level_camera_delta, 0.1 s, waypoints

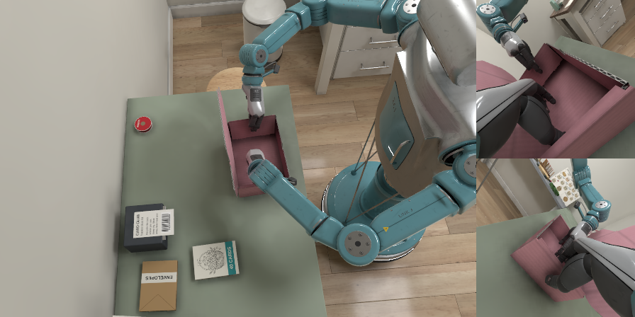R 0 1092 673, -20 97 -17, 15 -14 -98, 6, tips 15 35 124, 16 65 124, 7 46 63. L 1 1126 517, -16 99 -2, 16 0 -99, 48, tips 13 -3 124, 13 -89 125, 6 -44 73. Base. Camera 1143, -4 89 45, 100 4 0

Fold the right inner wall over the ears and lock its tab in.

R501519502500499497494t502519493i502486496m500498503 L501516497502501499501t502500501i502499500m500500500 B500500500
